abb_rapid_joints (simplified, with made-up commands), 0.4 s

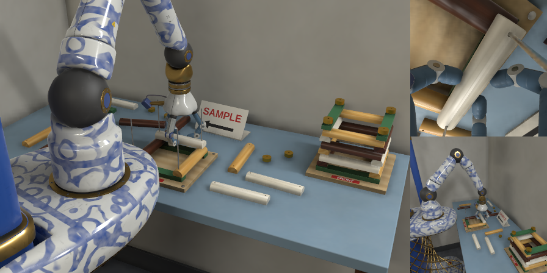R joints -26 38 -14 118 20 26 -15, 449 97 842, 0 0 -100, 98 20 0, 33, tips 0 -28 133, 19 12 132, -20 12 132. Torso joints 563. Base. Camera -441 -683 1463, 70 55 -46, 61 -79 0
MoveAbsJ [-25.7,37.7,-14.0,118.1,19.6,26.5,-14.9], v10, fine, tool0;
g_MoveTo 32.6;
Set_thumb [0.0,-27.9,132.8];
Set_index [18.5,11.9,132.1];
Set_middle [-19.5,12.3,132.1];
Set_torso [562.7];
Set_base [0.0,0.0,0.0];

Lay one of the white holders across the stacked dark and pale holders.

MoveAbsJ [-25.6,37.7,-13.9,118.2,19.7,26.2,-15.1], v10, fine, tool0;
g_MoveTo 41.8;
Set_thumb [0.0,-33.3,133.6];
Set_index [24.2,14.7,132.1];
Set_middle [-24.6,15.1,132.1];
Set_base [0.0,0.2,0.0];
